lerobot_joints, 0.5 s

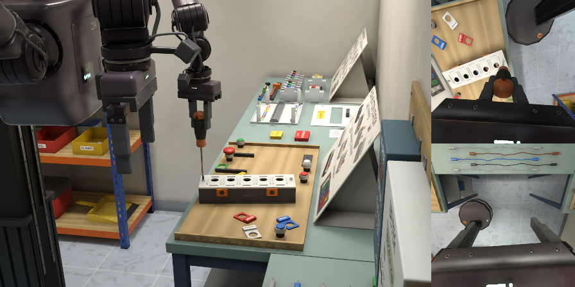R joints 2 138 -7 101 -74 46 104, 380 -483 428, 0 0 -100, 0 -100 0, 110. L joints 126 52 -129 134 -68 9 -125, 348 201 232, 0 -1 -100, -93 36 0, 31. Torso joints 859. Base. Camera 612 -1199 711, -15 92 -35, 99 14 -4
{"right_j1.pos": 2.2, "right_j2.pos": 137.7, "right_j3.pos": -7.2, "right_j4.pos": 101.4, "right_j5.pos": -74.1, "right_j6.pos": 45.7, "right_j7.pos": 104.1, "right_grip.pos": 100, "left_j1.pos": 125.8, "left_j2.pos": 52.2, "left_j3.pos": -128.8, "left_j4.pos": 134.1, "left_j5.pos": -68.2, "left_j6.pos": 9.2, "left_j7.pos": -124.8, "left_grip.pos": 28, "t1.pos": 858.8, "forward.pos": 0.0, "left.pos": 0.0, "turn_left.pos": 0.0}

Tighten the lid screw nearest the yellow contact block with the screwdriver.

{"right_j1.pos": 2.1, "right_j2.pos": 137.7, "right_j3.pos": -7.1, "right_j4.pos": 101.4, "right_j5.pos": -74.0, "right_j6.pos": 45.7, "right_j7.pos": 104.2, "right_grip.pos": 100, "left_j1.pos": 127.4, "left_j2.pos": 49.8, "left_j3.pos": -132.0, "left_j4.pos": 133.2, "left_j5.pos": -65.3, "left_j6.pos": 9.7, "left_j7.pos": -166.9, "left_grip.pos": 20, "t1.pos": 859.0, "forward.pos": 0.0, "left.pos": -0.1, "turn_left.pos": 0.0}
